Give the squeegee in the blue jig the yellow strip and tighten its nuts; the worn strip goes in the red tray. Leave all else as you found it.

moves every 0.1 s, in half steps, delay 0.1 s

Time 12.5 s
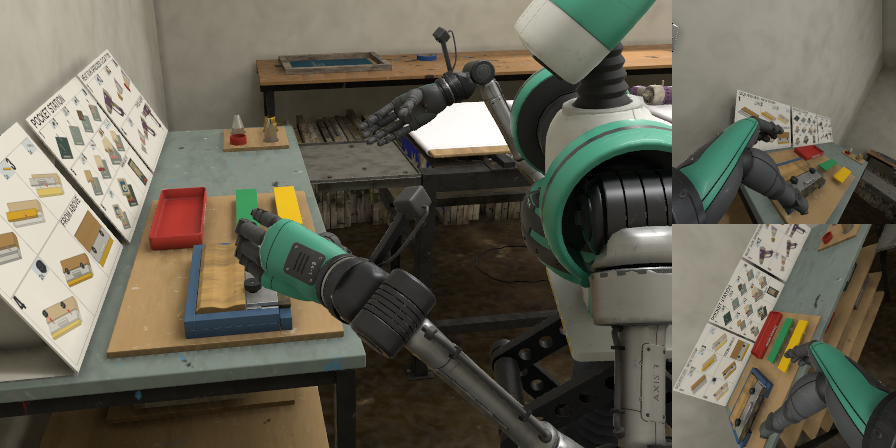C523 R523582571436525428441544568096t515488623i521606624m504606625r487607622l472604602e615629571 L489579432497534594592539489096t515512623i521394624m504394625r487393622l472396602e576629378

hold
R502494499 L502494499
R502480499e499484498 L502478499e499484503
R502460499501500502500e499466498 L502460499501500502500e501466506
R503444501e500450500 L503444501e498452505
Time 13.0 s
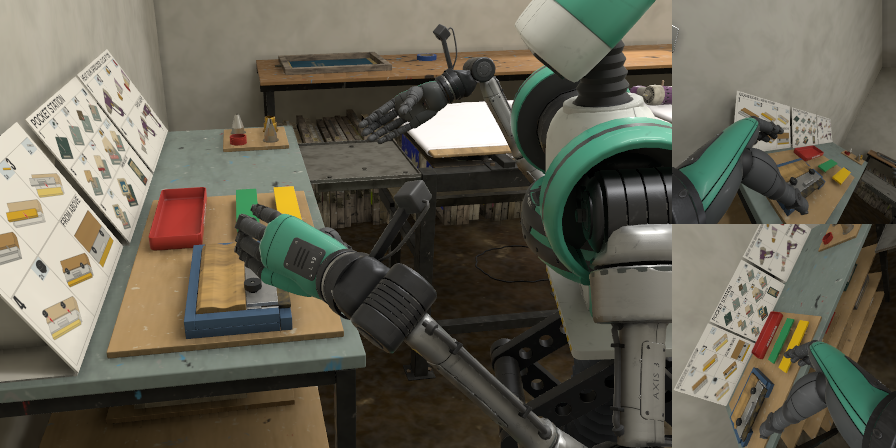C523 R523579571436525428441544568096t515488623i521606624m504606625r487607622l472604602e615628572 L490576432497534594592539489096t515512623i521394624m504394625r487393622l472396602e576628378

R503444501e498448505 L503444501e498450501
R502448499e498450505 L502448499e497450499
R498454501e501454502 L497456499e500454500
R498460501e501456497 L497460499e502456504
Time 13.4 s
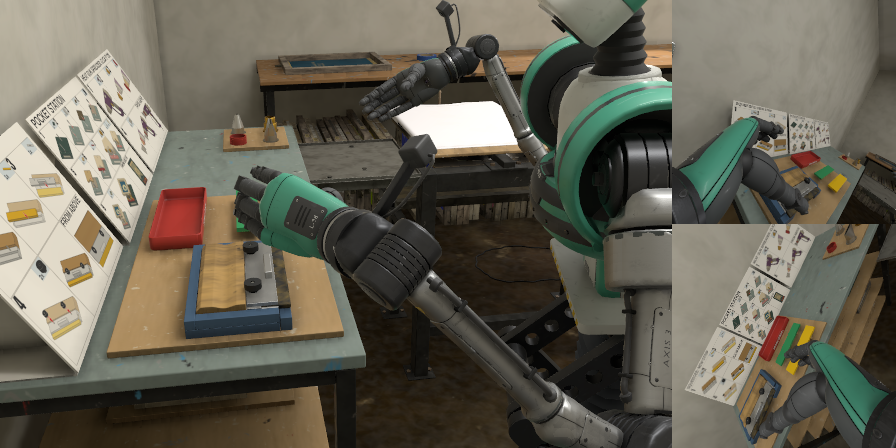C523 R524568571436525428440543568096t515488623i521606624m504606625r487607622l472604602e614618573 L490565432497533594591539489096t515512623i521394624m504394625r487393622l472396602e575618379

R498460501e501456497 L498460501e502456504
R500462500e502458495 L500464500e504456505
R500474500499500498500e507464486 L498476501499500498500e510462507
R498490501e503482488
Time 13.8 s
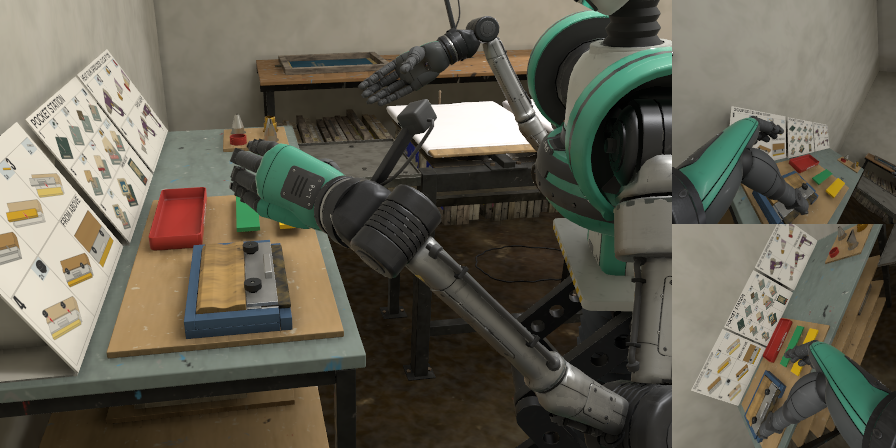C523 R523560571436525428440543568096t515488623i521606624m504606625r487607622l472604602e614609572 L490558432497533594591539489096t515512623i521394624m504394625r487393622l472396602e576609379

hold
hold
hold
hold
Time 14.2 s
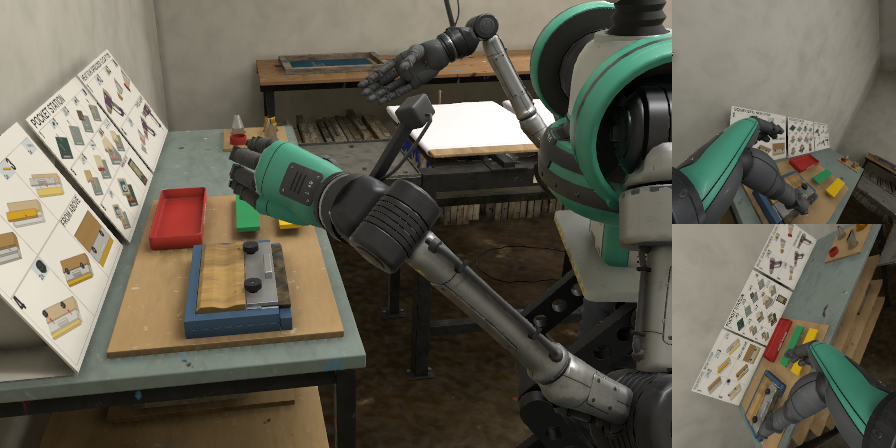C523 R523560571436525428441544568096t515488623i521606624m504606625r487607622l472604602e615607570 L489558432498534594592538489096t515512623i521394624m504394625r487393622l472396602e577607380

R502498499
B500498506
B501494519
B502489536
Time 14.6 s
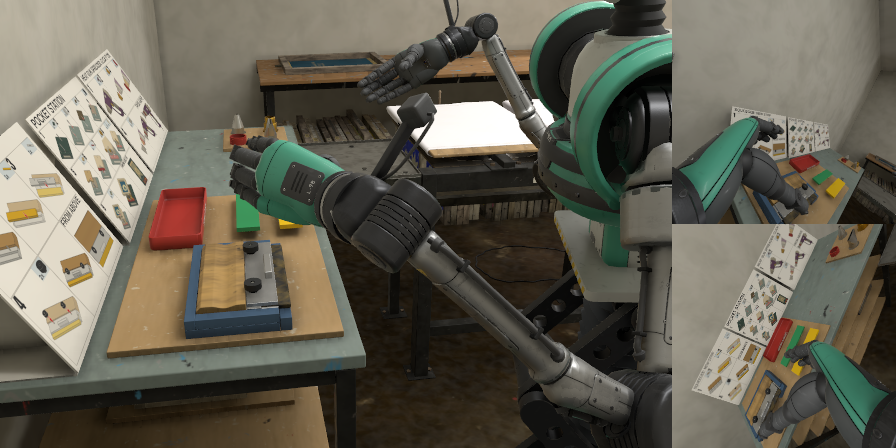C523 R522560571437525427440544567096t515488623i521606624m504606625r487607622l472604602e614607571 L490557431497534594592539490096t515512623i521394624m504394625r487393622l472396602e577607380

B502484551
B503480563
B504477571
B504476574
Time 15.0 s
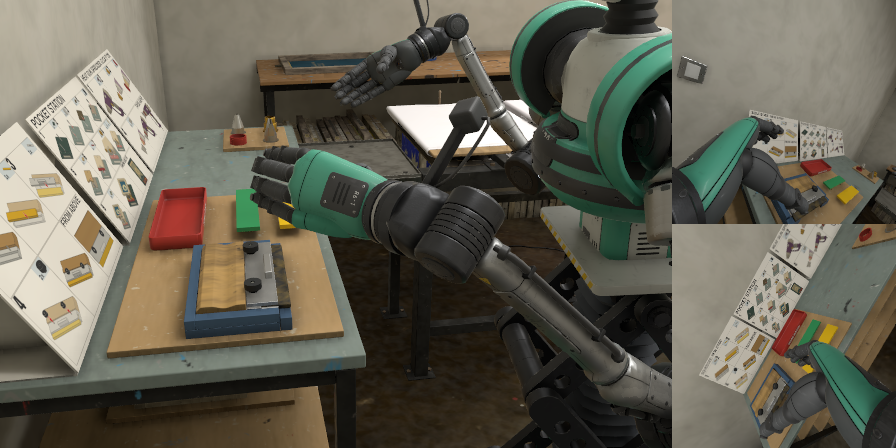C523 R511560566446525420433544559096t515488623i521606624m504606625r487607622l472604602e602607577 L496557423485534593592539501096t515512623i521394624m504394625r487393622l472396602e589607383

B503477572
B503480565
B503483554
B502488538
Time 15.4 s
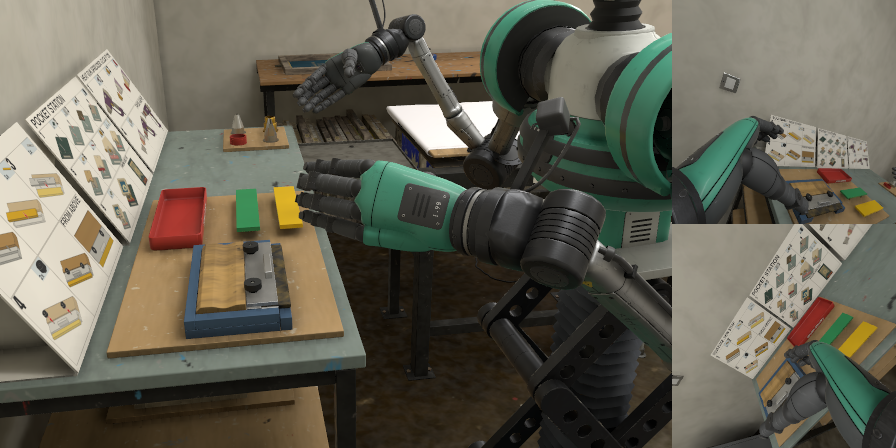C523 R493560554465525410421544543096t515488623i521606624m504606625r487607622l472604602e581607584 L509557412465534588590539521096t515512623i521394624m504394625r487393622l472396602e607607391

B501494521
hold
hold
hold
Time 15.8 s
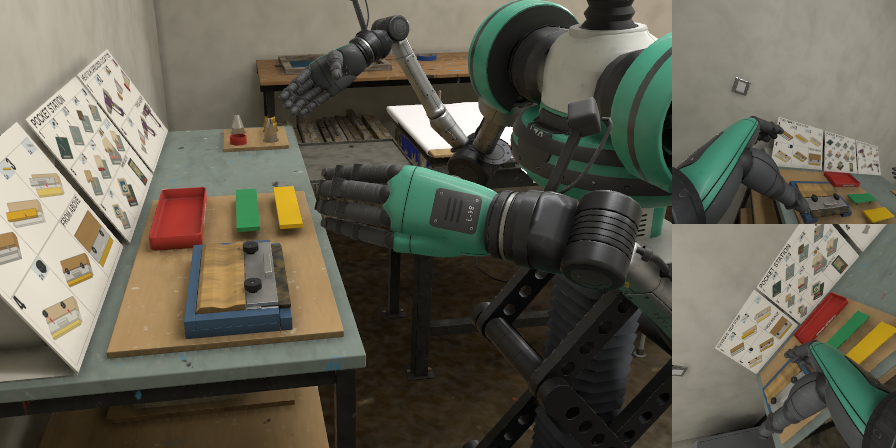C523 R488560550469525408419544539096t515488623i521606624m504606625r487607622l472604602e573607585 L512557409461534586589539525096t515512623i521394624m504394625r487393622l472396602e613607395

hold
L499500503
hold
hold
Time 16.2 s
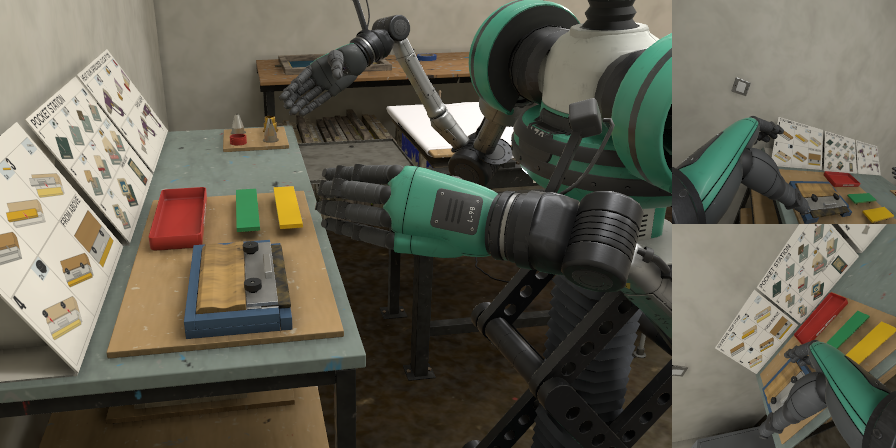C523 R489560550469525408419544539096t515488623i521606624m504606625r487607622l472604602e573607585 L512557409461534586589539525096t515512623i521394624m504394625r487393622l472396602e613607395

hold
hold
Rr500497501
Ri501500500m501500500r500476499l501488505
Ri502500500m502500500r501442481l504457504
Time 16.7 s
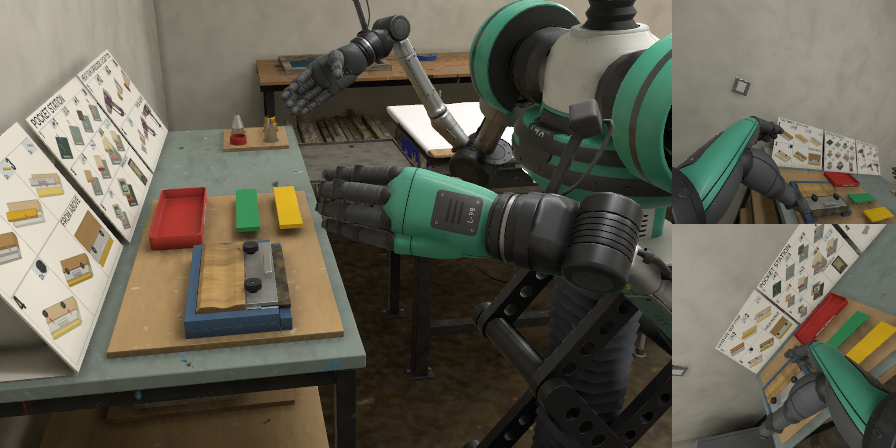C523 R489560550469525408419544539096t515488623i521606624m504606625r487606622l472604602e573607585 L512557409461534586589539525096t515512623i521394624m504394625r487393622l472396602e613607395

Ri502500500r502440455l507437480
Rr503462450l506450456
Rl503478458
Rr501499489l500498476
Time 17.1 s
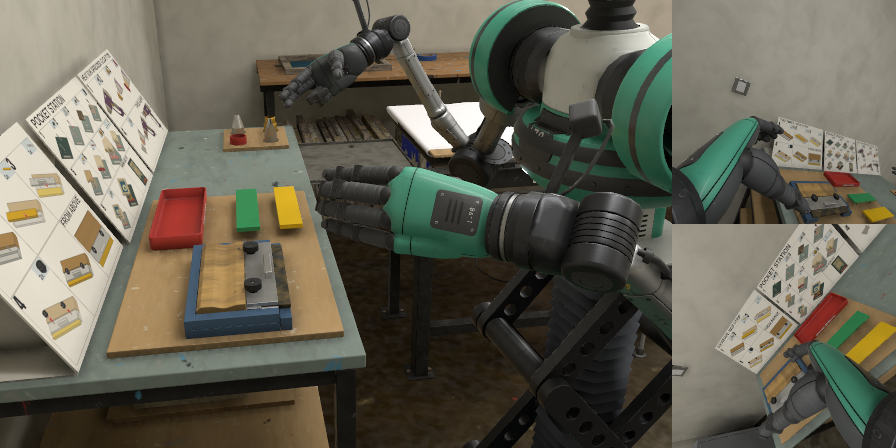C523 R489560550469525408419544539096t515488623i523605624m506606625r489541582l478540585e573607585 L512557409461534586589539525096t515512623i521394624m504394625r487393622l472396602e613607395

Rr500500498l500501494
Rr500501496l500501496
Li499500500m500510500r500504501
Li497500500m500534493r500524499l501512505
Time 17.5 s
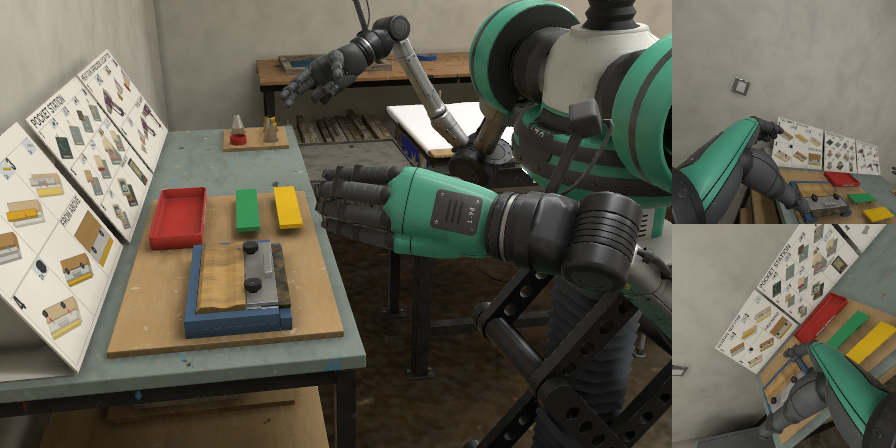C523 R489560550469525408419544539096t515488623i523606624m506606625r490540570l478539562e573607585 L512557409461534586589539525096t515512623i521394624m504394625r487393622l472396602e613607395

Li495500500m501555471r501558481l504543504
Li495500500m502549457r502560455l507563481
Lm502527461r503538450l506550456
Lm501508480r502511468l503522457
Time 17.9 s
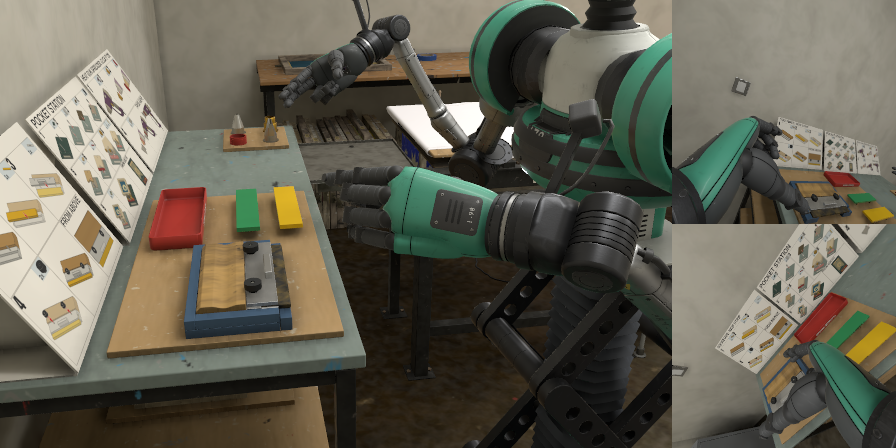C523 R489560550469525408419544539096t515488623i523606624m506606625r490540567l478539560e573607585 L512557409461534586589539525075t515512623i516395624m505449599r488450603l476439605e613607395

Lm501503492l500502476
Lm500500495r500500498l500499494
Lr500499495l500499496
hold
